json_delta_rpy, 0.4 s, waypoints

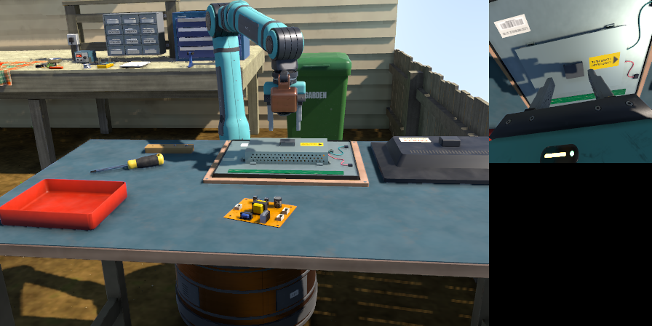R 448 188 956, 0 -1 -100, -2 100 -1, 64. Base. Camera 1706 240 1296, -93 -12 -33, -12 99 -4

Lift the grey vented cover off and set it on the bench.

{"arm": {"position": {"x": 1.8, "y": 7.2, "z": -41.4}, "rotation": {"roll": 0.4, "pitch": 0.2, "yaw": -1.9}}, "base": {"forward": -0.2, "left": 0.0, "turn_left": 0.0}}
